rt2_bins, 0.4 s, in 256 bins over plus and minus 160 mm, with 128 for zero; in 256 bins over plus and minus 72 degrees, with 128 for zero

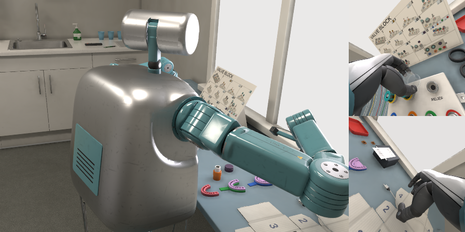R 450 -309 164, 0 0 -100, 100 0 0, 35, tips 15 12 111, 15 82 112, 6 44 74. L 567 501 143, 0 -1 -100, -100 -9 0, 38, tips 16 -19 124, 24 -72 125, 6 -72 125. Base. Camera -468 -840 716, 56 75 -36, 81 -58 3

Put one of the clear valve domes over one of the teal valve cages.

0 128 128 128 128 128 128 163 128 128 128 128 128 128 128 128 128 130 170 120 128 128 128 192 128 128 128 128 128 128 128 128 128 128 128 128
